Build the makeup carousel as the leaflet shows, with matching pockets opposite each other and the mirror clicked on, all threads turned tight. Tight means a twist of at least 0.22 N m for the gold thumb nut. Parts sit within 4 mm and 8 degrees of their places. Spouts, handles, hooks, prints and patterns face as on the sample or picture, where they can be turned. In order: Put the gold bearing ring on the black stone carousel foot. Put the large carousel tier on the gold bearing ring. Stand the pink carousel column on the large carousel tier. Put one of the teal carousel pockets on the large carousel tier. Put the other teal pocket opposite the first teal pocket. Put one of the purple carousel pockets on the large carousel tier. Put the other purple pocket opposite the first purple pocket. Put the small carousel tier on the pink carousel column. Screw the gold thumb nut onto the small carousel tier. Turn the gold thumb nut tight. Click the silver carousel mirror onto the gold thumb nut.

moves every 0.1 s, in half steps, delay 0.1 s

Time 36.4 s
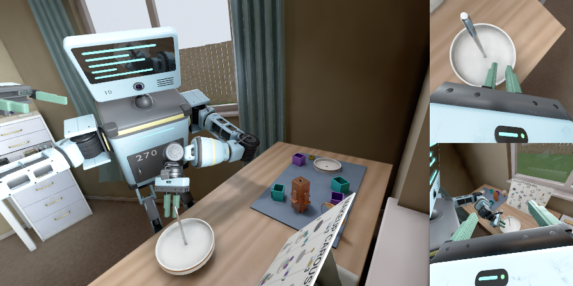C524 R396514364594535502505494400110e316566353 L453619372493584446402503519021e523592436

L603484520500484500540
L604484519500484500530e559478568
L604484519500482500500
L604482519500482500500
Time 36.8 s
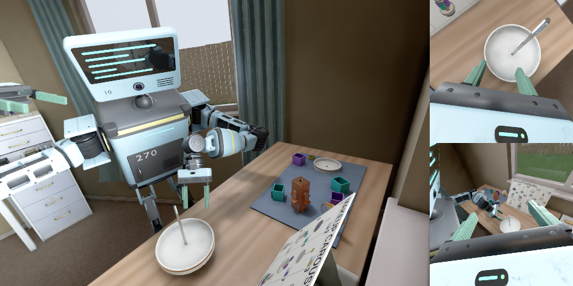C524 R396514364594535502505494400110e316566353 L475615376499584445400503506065e536588451

L603484520500484500500
L603484520500484500500
L603484520500482500500
L603482520500482500500e529472571
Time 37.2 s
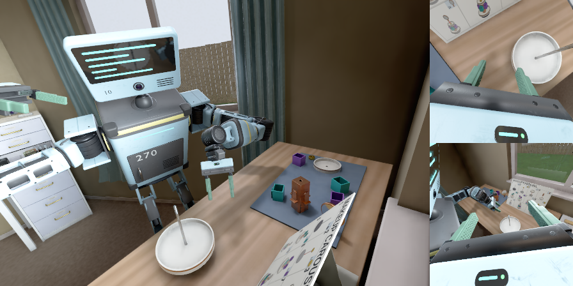C524 R396514364594535502505494400110e316566353 L498612380505584446400502494065e544585466

L603482520500484500500
L603482520500484500500
L603484520500482500500
L603484520500482500500
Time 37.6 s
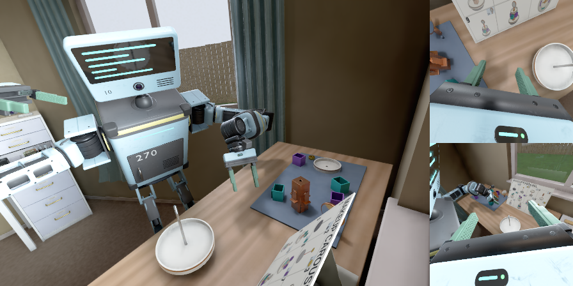C524 R396514364594535502505494400110e316566353 L520608385511584447402501481065e548580481

L603482520500484500500
L603482520500484500500
L603482520500484500500e504478544
L604484521500482500500
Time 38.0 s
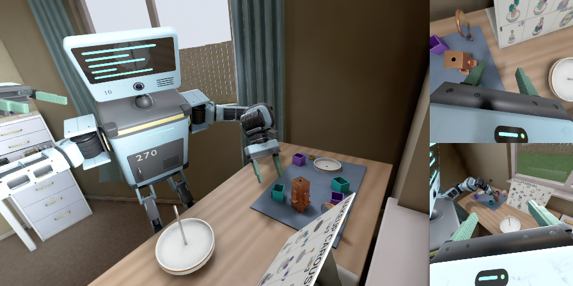C524 R396514364594535502505494400110e316566353 L542604389517584448405501470065e549576491

L603484520500482500500
L596492520500484500500
L583502517499486498500
L554518510
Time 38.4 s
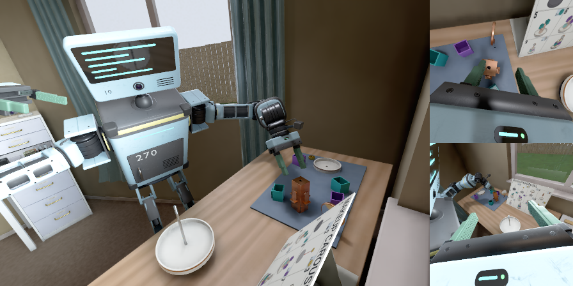C524 R396514364594535502505494400110e316566353 L562602394523584450409500459065e550574496

L525528504500496500500
L506522501
hold
hold
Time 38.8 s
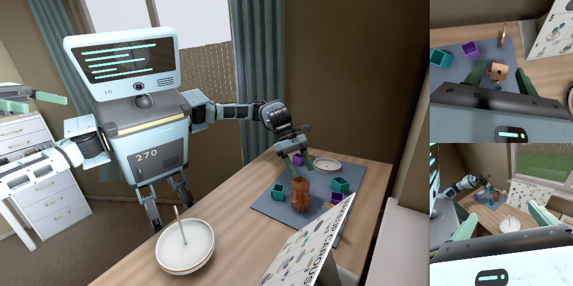C524 R396514364594535502505494400110e316566353 L565606394524584451410500457065e549575497

hold
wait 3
L500518500
L500536500
L501550502
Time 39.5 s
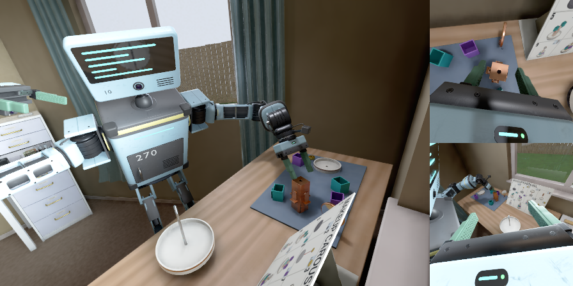C524 R396514364594535502505494400110e316566353 L565610394524584451410501457065e549576497

L501552502
L500548500
L499536498
L499520498
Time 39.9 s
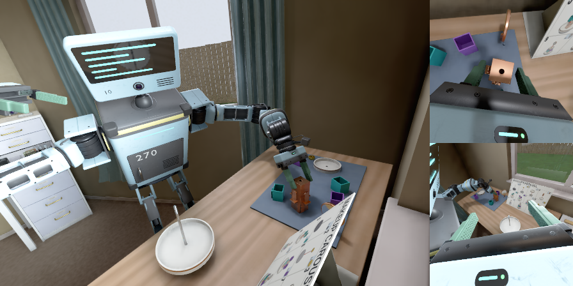C524 R396514364594535502505494400110e316566353 L566620394524584451410501457065e549579498

L500506500
hold
L500498500500502500494
hold
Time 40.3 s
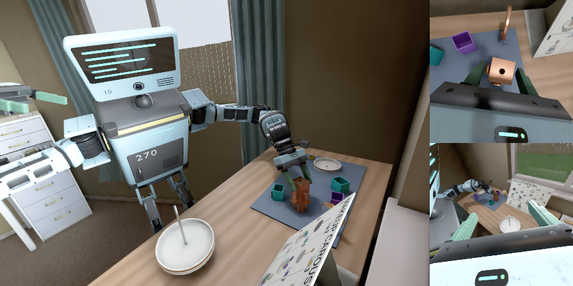C524 R396514364594535502505494400110e316566353 L565621394524584451410501457061e548579498

L500500500500500500494
hold
L500500500500500500494
hold
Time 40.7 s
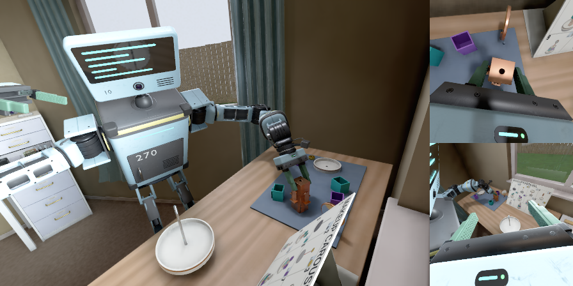C524 R396514364594535502505494400110e316566353 L565621394524584451409501458049e548579498

L500500500500500500494
hold
L500500500500500500494
hold
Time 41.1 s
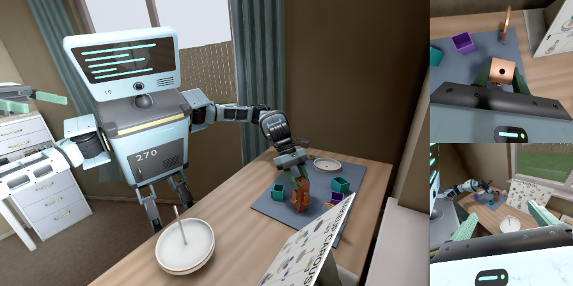C524 R396514364594535502505494400110e316566353 L565621394524584451409501458043e548579498

hold
hold
L500478500e503486500
L497456500
L478434494500502500500
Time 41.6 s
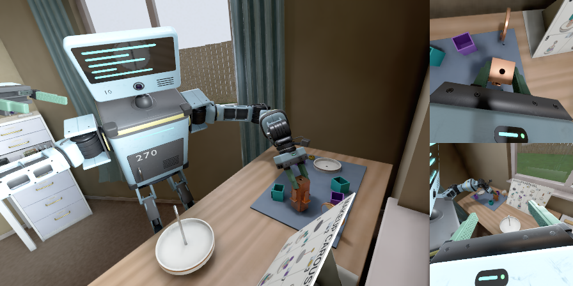C524 R396514364594535502505494400110e316566353 L565616394524584451410501457043e549577498

L454430484500506500500
L430436474500512500500
L413450471500514500500
L406458469500514500500
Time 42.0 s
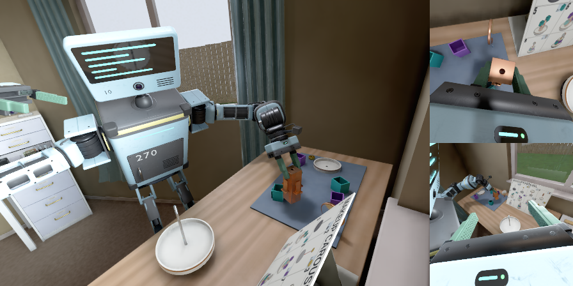C524 R396514364594535502505494400110e316566353 L552603389520584449407501464043e550575492

L403458468498514501500
L405458467498514501500e499490444
L405458467500516500500e496484436
L403458468500516500500
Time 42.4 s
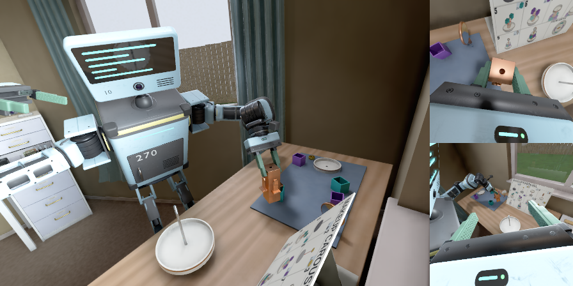C524 R396514364594535502505494400110e316566353 L531594382514584447403500474043e549573480

L403458468500514500500
L403460468500514500500
L405458467500514500500
L406458469500514500500
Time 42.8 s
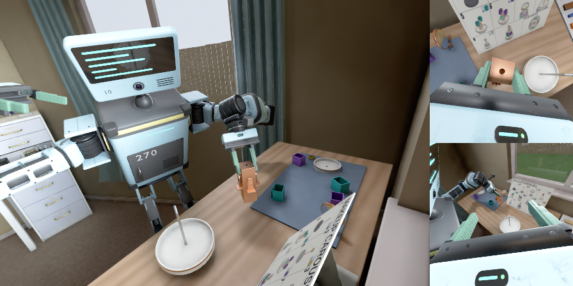C524 R396514364594535502505494400110e316566353 L510585375509584446401501485043e546570463

L406458469500514500500
L405458470498516501500
L405458470498516501500
L406456469500514500500e455460427
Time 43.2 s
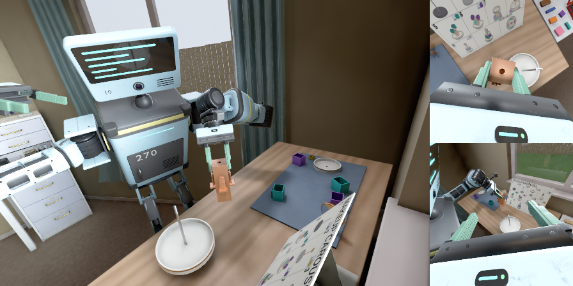C524 R396514364594535502505494400110e316566353 L490576369503583445400500496043e538565447

L405458467500514500500
L403458468498514501500
L405462470500514500500
L411468473500514500500
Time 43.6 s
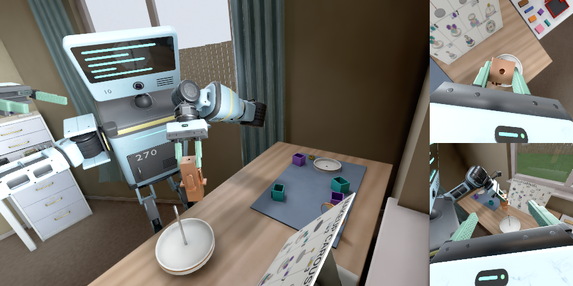C524 R396515364594535502505494400110e316566353 L469568362497584445400501506043e526557432

L420484474500514500500
L448508483
L480524492
L497520500498502501500
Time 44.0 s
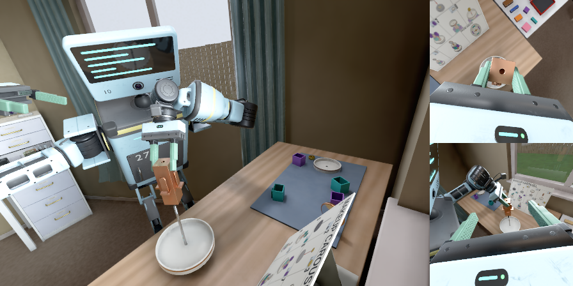C524 R396515364594535502505494400110e316566353 L457568358494584446401501512043e519556425

L501508502
L500500500500500500500
hold
hold
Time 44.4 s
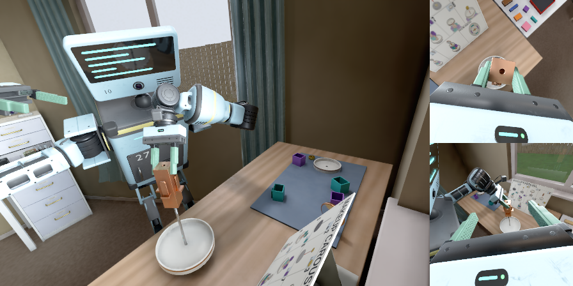C524 R396514364594535502505494400110e316566353 L457569358494584446401501513043e519557426

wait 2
L501510502
L503520500500502500500
L503520500
L500516500
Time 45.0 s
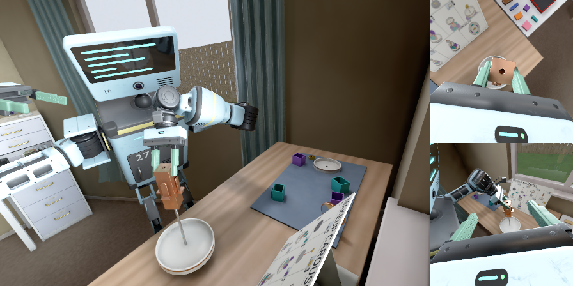C524 R396514364594535502505494400110e316566353 L458572358493584446401501513043e520559426

hold
hold
hold
L500502500
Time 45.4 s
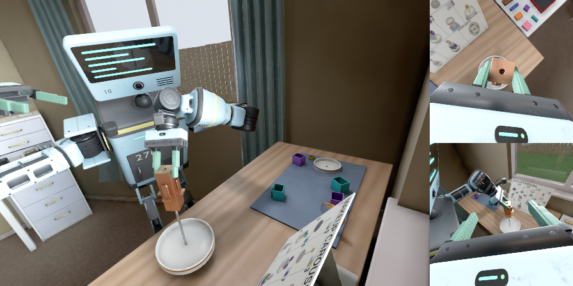C524 R396514364594535502505494400110e316566353 L458572358493583445401501513043e520559426

L500492500
L497484500
L497482500500498500500
L498488501
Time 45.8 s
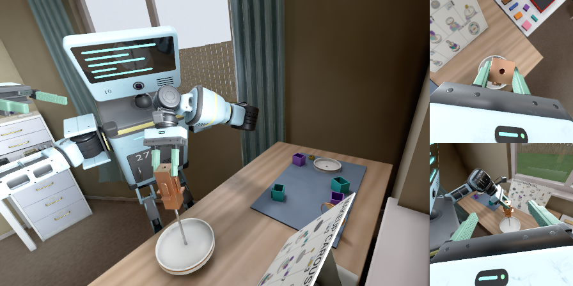C524 R396514364594535502505494400110e316566353 L457570358493584446401501513043e520557426

hold
hold
hold
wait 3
L500508500497500500500
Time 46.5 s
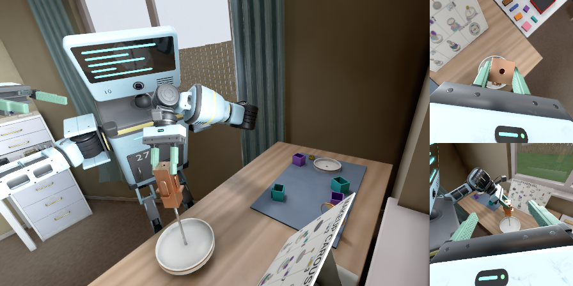C524 R396514364594535502505494400110e316566353 L457569358494584446401501513043e519557426

L500518500
L500520500
L500516500
hold
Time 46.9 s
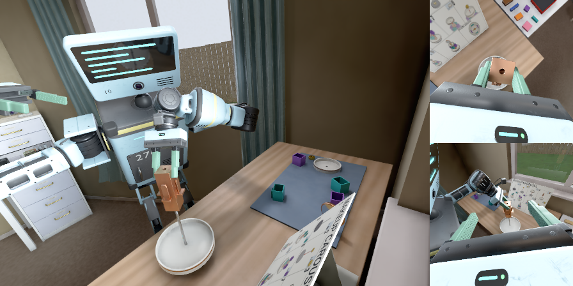C524 R396514364594535502505494400110e316566353 L457573358494583445401501513043e520559426

hold
hold
L500510500
L500522500
L502530499
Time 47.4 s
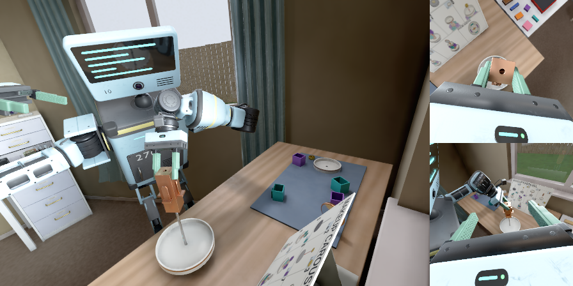C524 R396514364594535502505494400110e316566353 L457575358494583445401501513043e521561426

L502526499
L500522500502500499500
L500516500
hold
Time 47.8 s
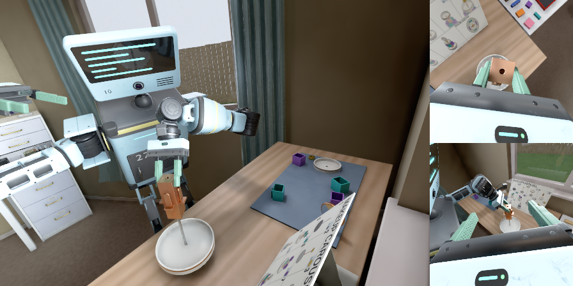C524 R396514364594535502505494400110e316566353 L458580358494583445401501513043e521564427

hold
hold
L502506496
L502502496
